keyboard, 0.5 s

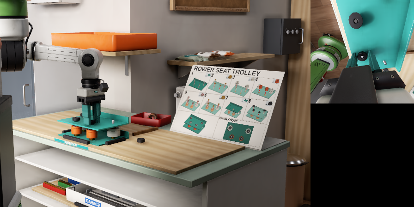R -232 359 1686, 0 100 0, 65 0 76, 35. Base. Camera 449, 0 17 98, 100 0 0

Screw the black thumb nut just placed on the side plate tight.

> q2 x20
